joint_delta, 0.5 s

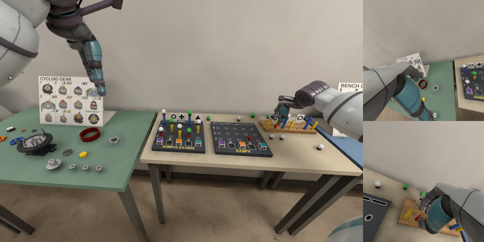R joints -17 71 53 95 52 -65 44, 531 -866 901, 4 -3 -100, 65 -76 5, 19, tips 22 38 153, 34 77 154, 9 78 154. L joints 118 19 -54 105 55 -115 65, 717 -41 1208, 0 0 -100, -100 0 0, 119, tips 22 14 152, 30 -130 154, 6 -130 154. Torso joints 383. Base. Camera 229 -45 1352, 71 -42 -56, -50 -86 0

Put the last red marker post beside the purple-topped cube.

R502497461493486534519492t500503500i500495500m500495500 B500500500
